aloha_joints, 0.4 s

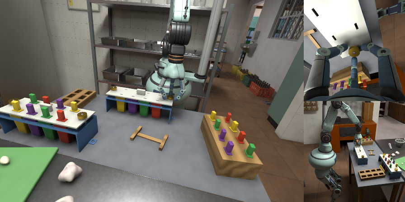R joints -14 9 126 -2 38 -114, 351 91 113, 0 1 -100, -64 77 1, 39, tips 0 -27 147, 24 14 147, -23 13 146. Torso joints 280. Base. Camera 947 177 383, -86 -24 -45, -31 95 8
[-0.242, 0.160, 2.193, -0.036, 0.657, -1.996, 0.27, 0.000, -0.027, 0.147, 0.024, 0.014, 0.147, -0.023, 0.013, 0.146, 0.280, 0.000, 0.000, 0.000]

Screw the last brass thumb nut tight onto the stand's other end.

[-0.243, 0.160, 2.193, -0.038, 0.657, -2.680, 0.18, 0.000, -0.019, 0.147, 0.017, 0.010, 0.147, -0.018, 0.010, 0.147, 0.280, 0.000, 0.000, 0.000]
